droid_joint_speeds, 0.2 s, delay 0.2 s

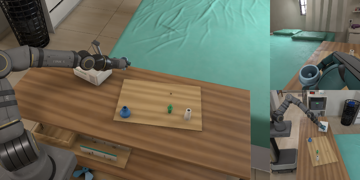R joints -47 45 -70 109 38 5 72, 594 -157 152, 74 2 -67, 3 -100 0, 21, tips 13 15 104, 12 60 105, 5 38 53. Torso joints 513. Base. Camera -204 -451 882, 65 20 -73, 28 -96 -1

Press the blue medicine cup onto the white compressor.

[-0.62, 0.15, -0.24, 0.11, 0.07, 0.10, 0.14, 0.93, 0.000, 0.000, 0.000, 0.000, 0.000, 0.000, 0.000, 0.000, 0.000, 0.000, 0.000, 0.000, 0.00]
